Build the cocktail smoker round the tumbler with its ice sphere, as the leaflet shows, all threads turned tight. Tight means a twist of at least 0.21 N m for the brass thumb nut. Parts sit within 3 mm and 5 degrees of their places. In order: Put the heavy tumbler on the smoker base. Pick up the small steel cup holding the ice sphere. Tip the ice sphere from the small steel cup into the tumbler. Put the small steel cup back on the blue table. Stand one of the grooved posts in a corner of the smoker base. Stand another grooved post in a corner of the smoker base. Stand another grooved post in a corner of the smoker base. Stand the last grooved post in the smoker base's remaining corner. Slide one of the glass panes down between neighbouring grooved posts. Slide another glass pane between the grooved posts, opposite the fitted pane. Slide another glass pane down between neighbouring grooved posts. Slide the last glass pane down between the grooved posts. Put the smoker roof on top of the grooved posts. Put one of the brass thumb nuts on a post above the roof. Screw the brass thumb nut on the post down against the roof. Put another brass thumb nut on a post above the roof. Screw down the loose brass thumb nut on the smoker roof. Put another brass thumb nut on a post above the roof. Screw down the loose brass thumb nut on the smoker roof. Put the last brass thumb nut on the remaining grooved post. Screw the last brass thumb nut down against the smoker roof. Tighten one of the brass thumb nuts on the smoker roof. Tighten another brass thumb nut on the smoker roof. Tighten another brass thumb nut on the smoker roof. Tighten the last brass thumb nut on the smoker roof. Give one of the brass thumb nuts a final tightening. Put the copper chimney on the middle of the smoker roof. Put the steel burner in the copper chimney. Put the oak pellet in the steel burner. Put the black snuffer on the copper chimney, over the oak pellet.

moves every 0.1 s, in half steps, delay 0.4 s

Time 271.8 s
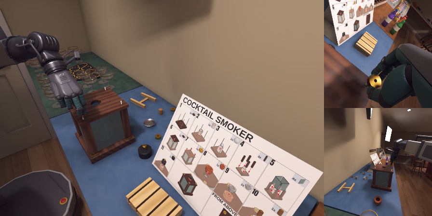C535 R431591380501600500567499426020t516528622i523564623m506562622r492529564l483531556e384545402

R500508503
R500510503
R500500503t503520494i499488497m500492497
Rt503521493i498487497m500491497
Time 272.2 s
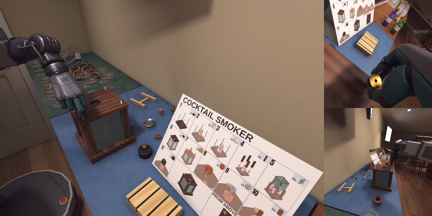C535 R431593380501600500567499426020t514528622i523563623m506562622r492529564l483531556e385546402

hold
hold
hold
hold
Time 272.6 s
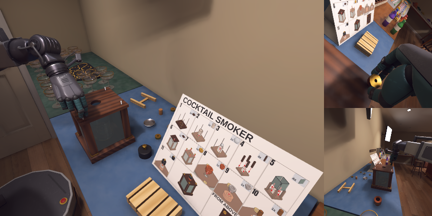C535 R431593380501600500567499426020t514528622i524564623m506562622r492529564l483531556e385546402

R499492502t503519493i499487496m500492496
R499486502t502517495i499489497m500493497
R500488503
Ri498489497
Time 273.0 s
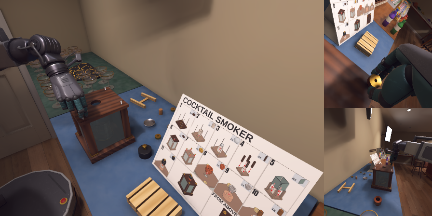C535 R431593380501600500567499426020t514528622i523564623m506562623r492529564l483531556e385546402

hold
hold
R502502501
R500506500
